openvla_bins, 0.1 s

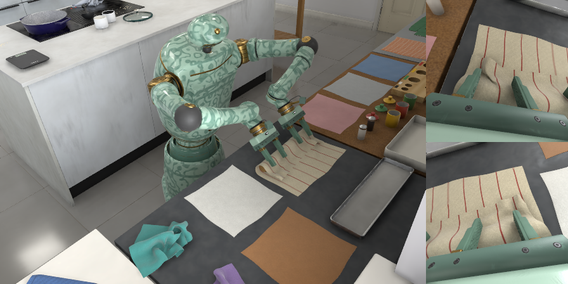R 250 64 1426, 55 83 1, -69 46 -56, 60. L 376 -22 1530, 55 83 1, -69 46 -56, 60. Base. Camera 1734, -6 -80 -60

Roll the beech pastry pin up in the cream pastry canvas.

125 125 130 128 128 128 139 125 124 129 128 128 128 139 128 128 128
